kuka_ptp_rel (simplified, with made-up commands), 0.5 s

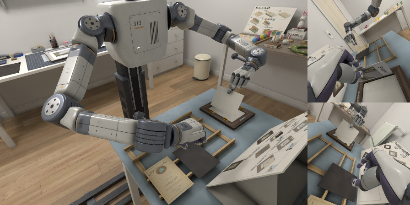R joints 46 41 -47 85 108 -69 -67, 544 -132 127, 0 34 -94, 1 94 34, 18, tips 15 24 125, 16 71 125, 6 43 74, -10 40 66, -21 39 60. L joints 23 65 -36 99 133 -61 -82, 444 229 127, 1 -51 -86, -13 85 -51, 0, tips 16 -39 124, 18 -50 125, 7 -45 62, -10 -43 56, -22 -42 51. Torso joints 726. Base. Camera 813 -448 571, -69 45 -57, 59 80 -7

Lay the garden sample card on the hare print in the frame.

R: GRIP(18.4)
L: PTP_REL {A1 -1.18, A2 -0.78, A3 -1.34, A4 -0.66, A5 0.12, A6 2.39, A7 -1.91}
L: SET_thumb({thumb_x 1.1, thumb_y -0.2, thumb_z 0.0})
